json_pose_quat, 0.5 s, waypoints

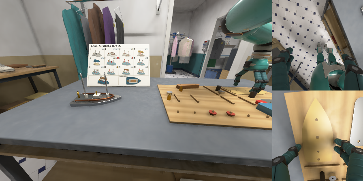R -13 -814 39, 0 0 -100, -52 85 0, 88, tips 0 -53 146, 12 53 146, -12 52 147. L 338 155 308, 0 0 -100, 0 -100 0, 126, tips 0 75 145, 12 -74 147, -12 -74 147. Base. Head -52 23. Camera 165 -73 213, 57 -72 -39, -78 -62 0
{"right": {"position": [-0.013, -0.814, 0.039], "rotation": [0.001, -0.271, 0.963, 0.001], "gripper": 0.088, "thumb": [0.000, -0.053, 0.146], "index": [0.012, 0.053, 0.146], "middle": [-0.012, 0.052, 0.147]}, "left": {"position": [0.338, 0.155, 0.308], "rotation": [0.002, 1.000, 0.000, -0.001], "gripper": 0.126, "thumb": [0.000, 0.075, 0.145], "index": [0.012, -0.074, 0.147], "middle": [-0.012, -0.074, 0.147]}, "base": [0.000, 0.000, 0.000], "head": [-0.901, 0.401]}

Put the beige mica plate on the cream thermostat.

{"right": {"position": [-0.013, -0.812, 0.023], "rotation": [0.001, -0.271, 0.963, 0.002], "index": [0.012, 0.052, 0.147], "middle": [-0.012, 0.053, 0.147]}, "head": [-0.899, 0.400]}
